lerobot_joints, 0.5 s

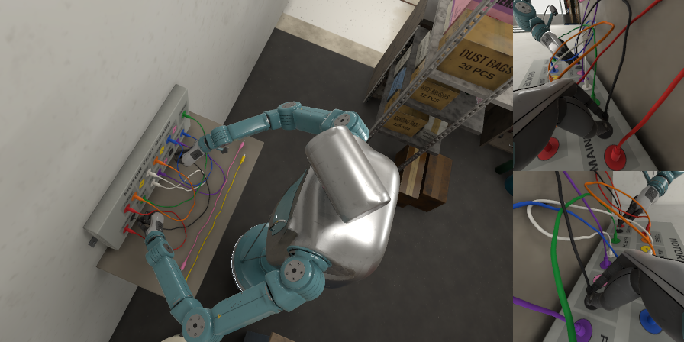R joints 43 27 -60 83 32 -30 -44, 587 -89 82, 73 -11 -67, 15 99 -1, 2, tips 13 31 126, 17 52 126, 6 44 65. L joints 54 46 -79 82 89 -11 -90, 583 203 81, 77 3 -64, -3 100 0, 1, tips 15 -34 125, 16 -56 126, 6 -44 65. Torso joints 420. Base. Camera 224 421 1346, 3 -42 -91, -92 -37 14
{"right_j1.pos": 43.0, "right_j2.pos": 26.9, "right_j3.pos": -60.2, "right_j4.pos": 82.7, "right_j5.pos": 32.3, "right_j6.pos": -29.8, "right_j7.pos": -44.3, "right_grip.pos": 2, "right_thumb_x.pos": 13.2, "right_thumb_y.pos": 30.9, "right_thumb_z.pos": 125.5, "right_index_x.pos": 16.9, "right_index_y.pos": 51.6, "right_index_z.pos": 125.7, "right_middle_x.pos": 6.4, "right_middle_y.pos": 44.1, "right_middle_z.pos": 65.3, "left_j1.pos": 53.7, "left_j2.pos": 46.0, "left_j3.pos": -78.7, "left_j4.pos": 81.5, "left_j5.pos": 88.8, "left_j6.pos": -10.5, "left_j7.pos": -89.5, "left_grip.pos": 1, "left_thumb_x.pos": 15.0, "left_thumb_y.pos": -33.7, "left_thumb_z.pos": 124.9, "left_index_x.pos": 16.1, "left_index_y.pos": -56.0, "left_index_z.pos": 126.2, "left_middle_x.pos": 6.4, "left_middle_y.pos": -44.0, "left_middle_z.pos": 64.7, "t1.pos": 419.7, "forward.pos": 0.0, "left.pos": 0.0, "turn_left.pos": 0.0}

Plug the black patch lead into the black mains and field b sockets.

{"right_j1.pos": 44.5, "right_j2.pos": 26.5, "right_j3.pos": -61.3, "right_j4.pos": 80.6, "right_j5.pos": 34.2, "right_j6.pos": -27.9, "right_j7.pos": -46.1, "right_grip.pos": 0, "right_thumb_x.pos": 15.9, "right_thumb_y.pos": 42.8, "right_thumb_z.pos": 122.8, "right_index_x.pos": 18.1, "right_index_y.pos": 43.2, "right_index_z.pos": 123.3, "right_middle_x.pos": 6.5, "right_middle_y.pos": 44.1, "right_middle_z.pos": 64.9, "left_j1.pos": 55.2, "left_j2.pos": 44.7, "left_j3.pos": -79.7, "left_j4.pos": 79.1, "left_j5.pos": 93.2, "left_j6.pos": -10.7, "left_j7.pos": -92.8, "left_grip.pos": 0, "left_thumb_x.pos": 16.1, "left_thumb_y.pos": -41.9, "left_thumb_z.pos": 122.6, "left_index_x.pos": 17.4, "left_index_y.pos": -47.4, "left_index_z.pos": 123.4, "left_middle_x.pos": 6.3, "left_middle_y.pos": -44.5, "left_middle_z.pos": 64.3, "t1.pos": 418.3, "forward.pos": 0.2, "left.pos": -0.1, "turn_left.pos": 0.0}
